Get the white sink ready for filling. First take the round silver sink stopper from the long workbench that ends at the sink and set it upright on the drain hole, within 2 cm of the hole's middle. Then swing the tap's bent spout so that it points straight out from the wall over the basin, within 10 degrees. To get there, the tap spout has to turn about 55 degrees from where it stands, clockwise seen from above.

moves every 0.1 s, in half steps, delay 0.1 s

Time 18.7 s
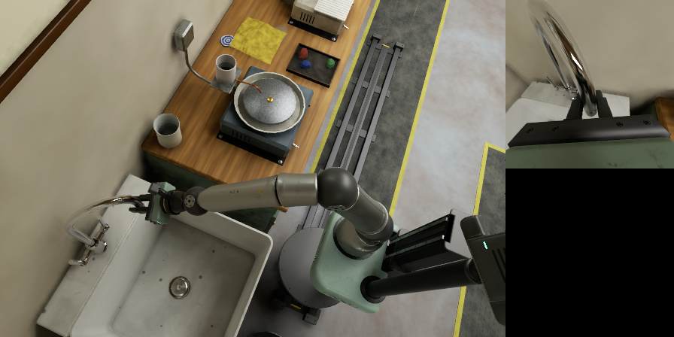C567 R437759320415552510512500599023e568687310

R515500439501504498500e511494455
R513500434500502500500e509498465
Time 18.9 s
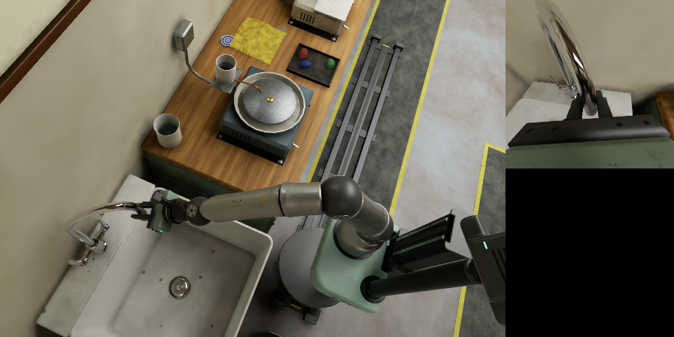C567 R440759315416553514516500599023e569687306

R507500432500500500500e506500474
R501500432500502500500
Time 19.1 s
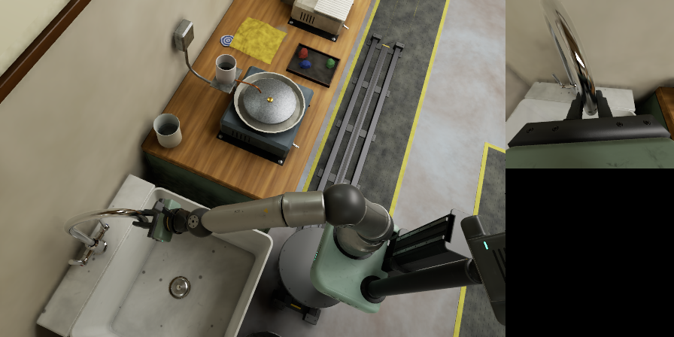C567 R442759309417553517520500598023e571686301

R497500432501502498500
R491500430499502497500
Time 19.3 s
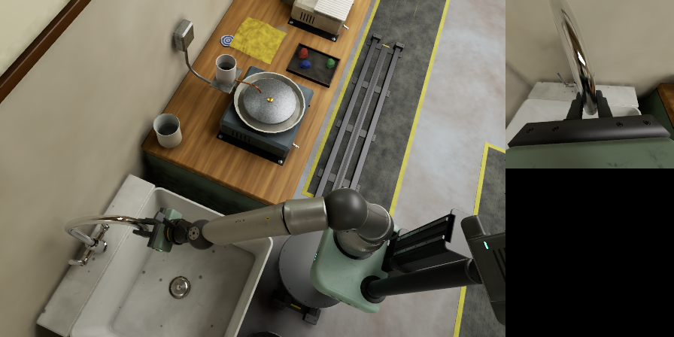C567 R443759303417552520524500597023e571687299

R486500432500502500500
R482500435500500500500
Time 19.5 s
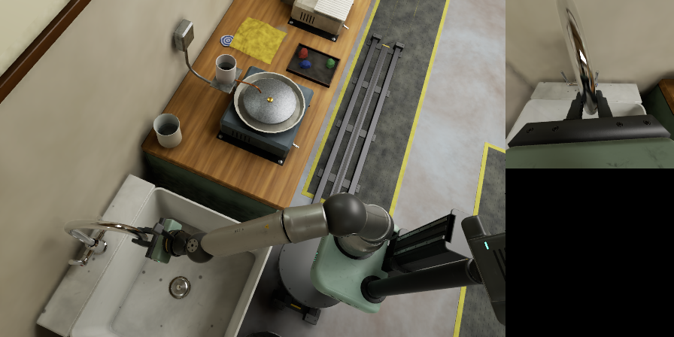C567 R443759296419553524528500596023e570688296

R480500441500500500500
R479500449500500500500
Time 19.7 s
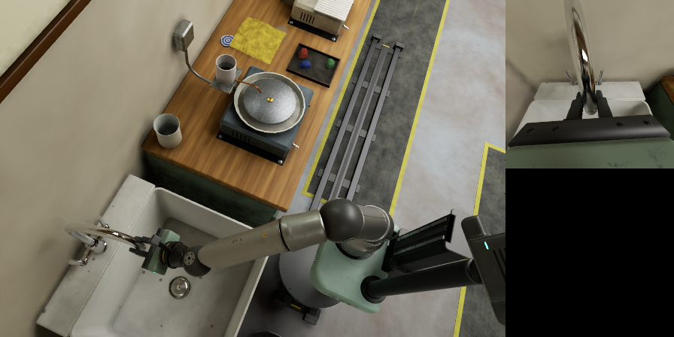C567 R442759290419553526531500595023e568689294

R483500461500498500500
R487500473500496500500
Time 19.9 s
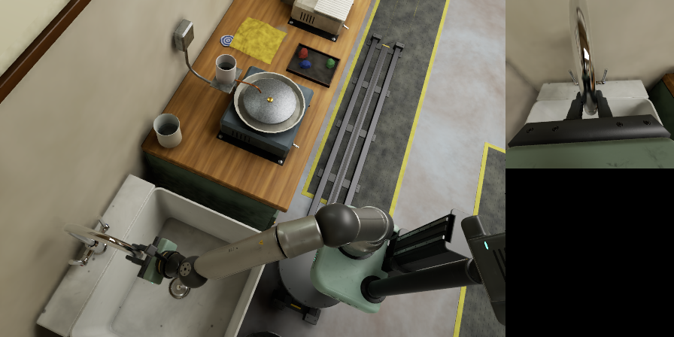C567 R440759285420553529534500594023e566691291

R489500483
hold
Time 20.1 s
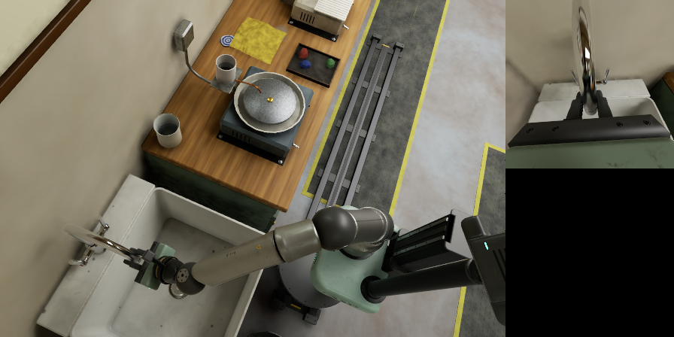C567 R439759283421553530535500594023e565693290

hold
hold
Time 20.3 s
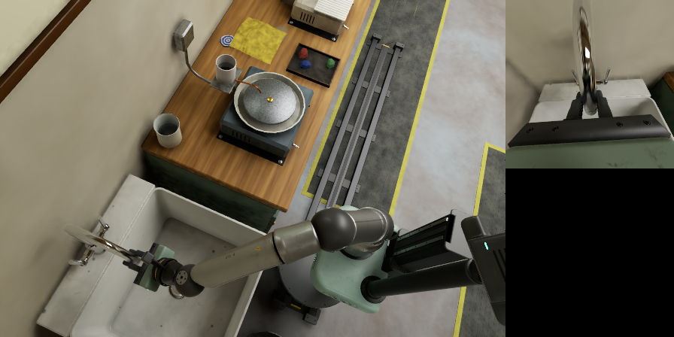C567 R439759282421553530536500593023e565693290

R494500493500492500540
R493500495500492500540
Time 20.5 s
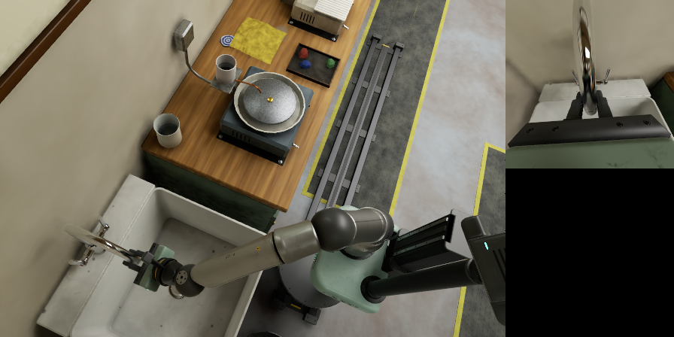C567 R439759282421553530536500593023e565693290

R493500495500492500540
R497500501500496500517
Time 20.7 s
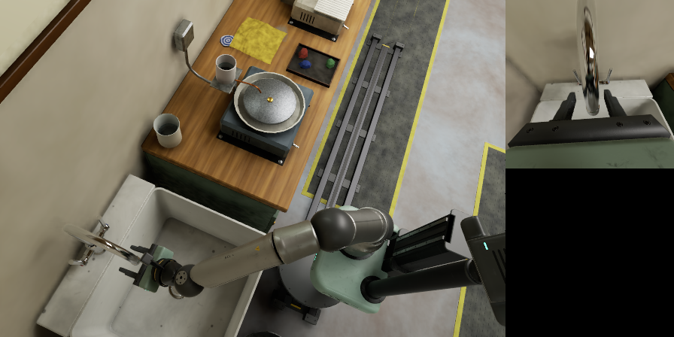C567 R438759282420553529534500594063e565693290

hold
R501500498
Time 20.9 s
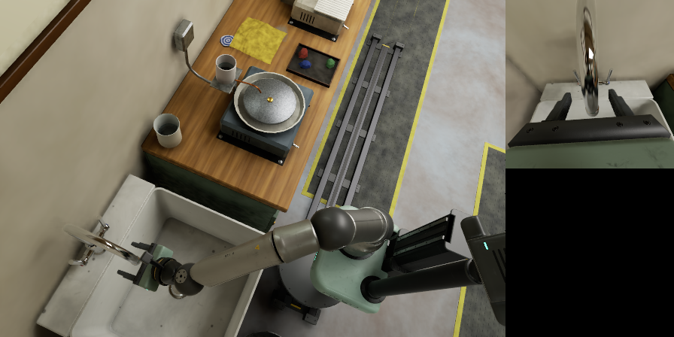C567 R438759282420553528533500594070e565693290

R505498498
R512492496
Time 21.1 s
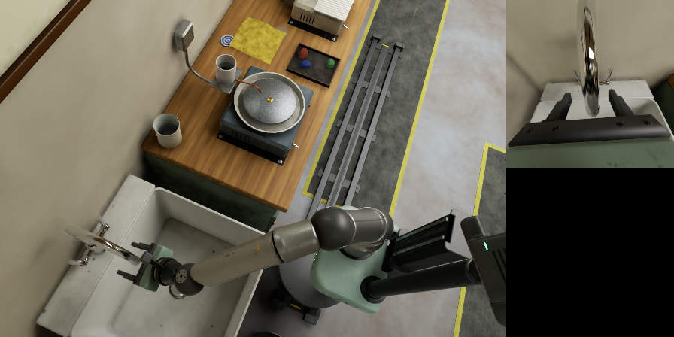C567 R438759282420553528533500595070e565693290

R527482491
R544470485
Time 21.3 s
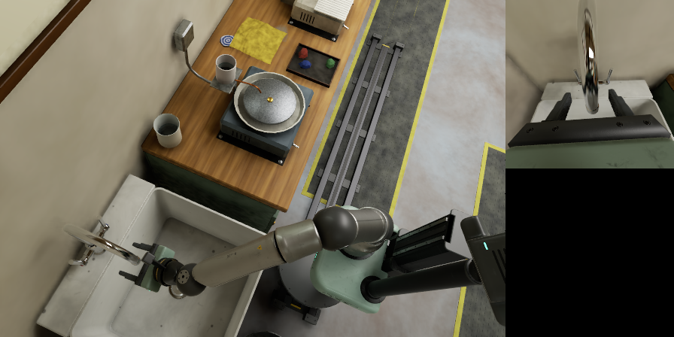C567 R440758281420553528532500595070e566692290

R559460480
R567454477
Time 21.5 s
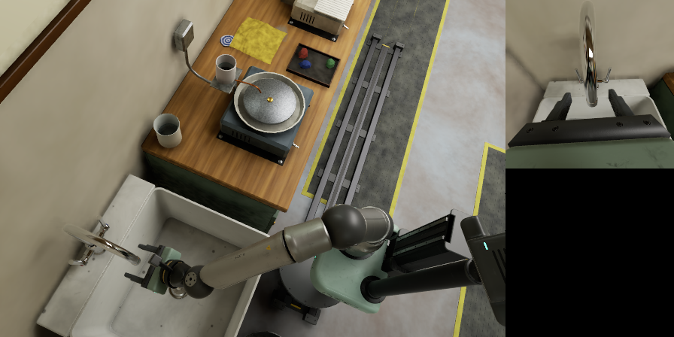C567 R446754279420553527532500595070e570689291

R567456477
R564460480
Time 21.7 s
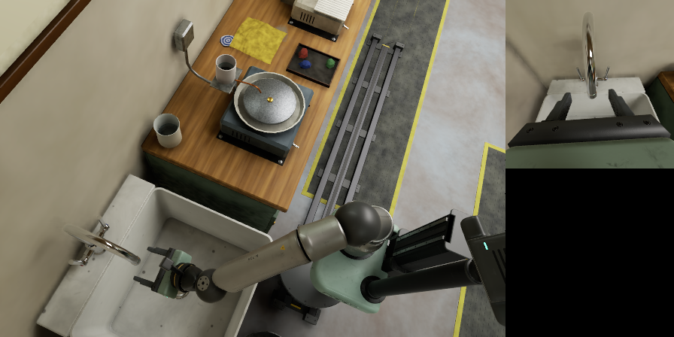C567 R454749277420553527532500595070e577684292

R550468483
R533478487
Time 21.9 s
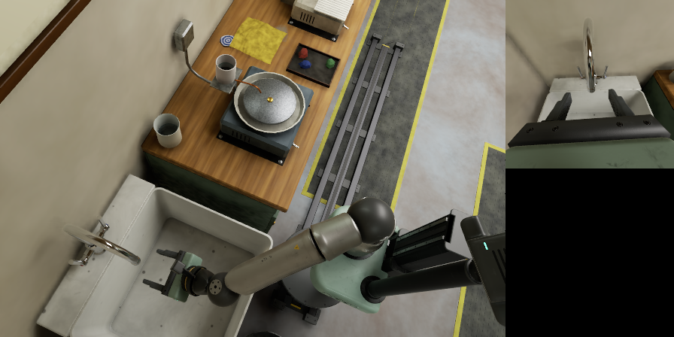C567 R460745274420553527532500595070e583681293

R516490493
R505496498
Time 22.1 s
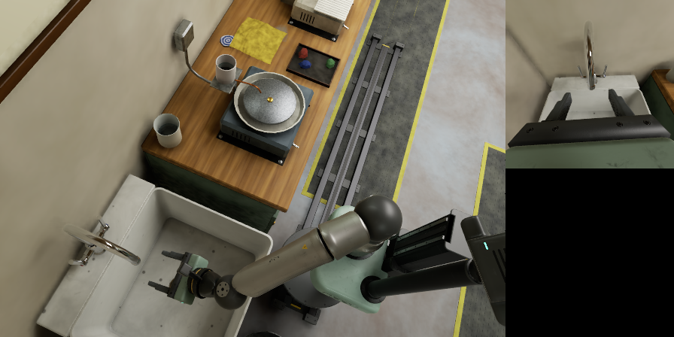C567 R463743273420553527532500595070e586679293

hold
hold
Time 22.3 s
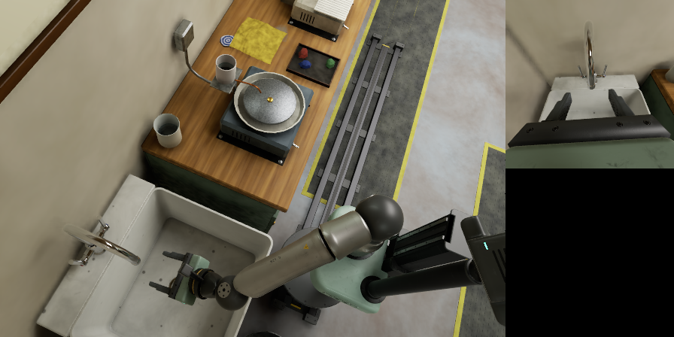C567 R463743273420553527532500595070e587679294

hold
hold
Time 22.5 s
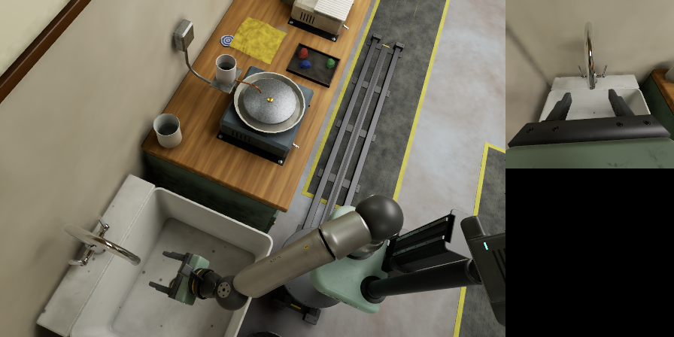C567 R463743273420553527532500595070e587679294

hold
hold
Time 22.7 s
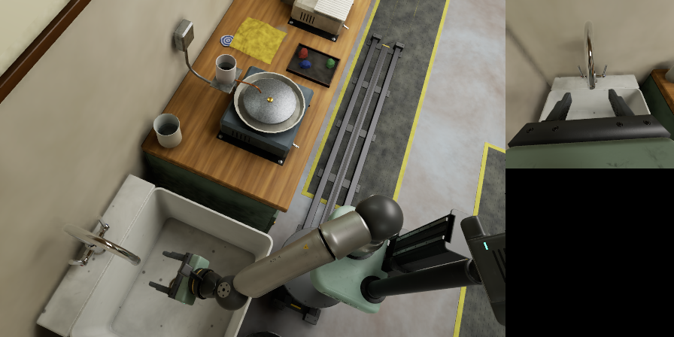C567 R463743273420553528532500595070e586679294

hold
hold
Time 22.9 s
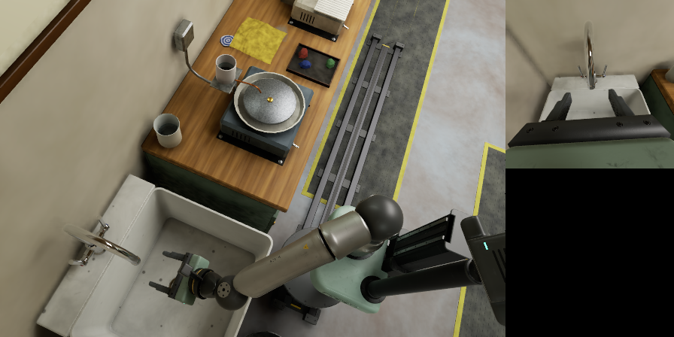C567 R463743273420553528532500595070e586679294

done
